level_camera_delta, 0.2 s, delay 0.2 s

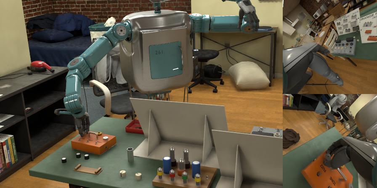R -327 746 1734, 0 100 0, 26 0 96, 21, tips 15 29 124, 23 66 125, 7 64 125. L 515 315 1960, 0 100 0, -41 0 91, 96, tips 15 12 123, 21 -106 124, 4 -106 125. Base. Camera 807, -2 31 95, 100 6 0

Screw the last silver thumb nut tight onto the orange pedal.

R500500500500511500483t500504500i501497500m499497500 L500500500 B500500500
